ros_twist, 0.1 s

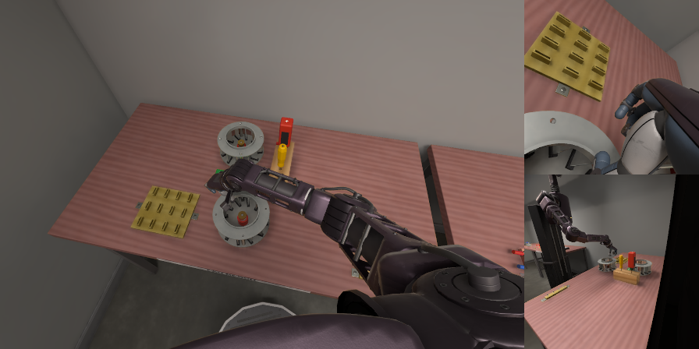R 503 21 123, -2 -5 -100, 70 71 -5, 26, tips 13 13 91, 13 66 91, 6 36 62, -8 34 56, -18 32 50. Base. Head -14 56. Camera 120 -18 798, 54 -13 -83, -23 -97 0

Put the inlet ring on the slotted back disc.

twist: {linear: {x: 0.000, y: 0.000, z: 0.000}, angular: {x: 0.00, y: 0.00, z: 0.00}}
gripper: {position: 0.026}
thumb: {thumb_x: 0.000, thumb_y: 0.000, thumb_z: 0.000}
index: {index_x: 0.000, index_y: 0.000, index_z: 0.000}
middle: {middle_x: 0.000, middle_y: 0.000, middle_z: 0.000}
ring: {ring_x: 0.000, ring_y: 0.000, ring_z: 0.000}
little: {little_x: 0.000, little_y: 0.000, little_z: 0.000}
cmd_vel: {linear: {x: 0.000, y: 0.000}, angular: {z: 0.00}}
head: {pan: 0.00, tilt: 0.00}
